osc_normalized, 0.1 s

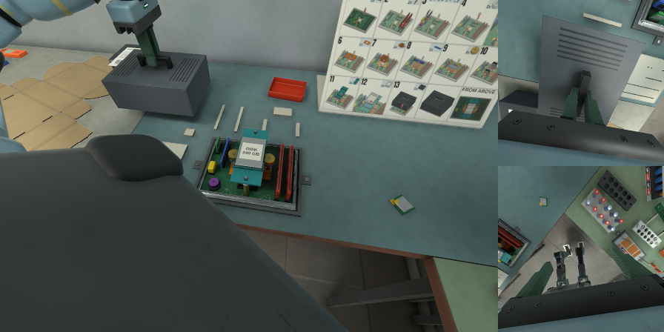R 387 -191 316, 0 0 -100, 0 -100 0, 110. L 409 567 147, 0 0 -100, -83 -56 0, 13. Base. Head 43 54. Camera 198 51 400, 43 40 -81, 69 -73 0

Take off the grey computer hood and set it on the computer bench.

[0.000, 0.000, 0.000, 0.000, 0.000, 0.000, -1.00, -0.001, 0.003, -0.079, 0.000, 0.000, 0.000, 0.85, 0.000, 0.000, 0.000, 0.000, 0.000]
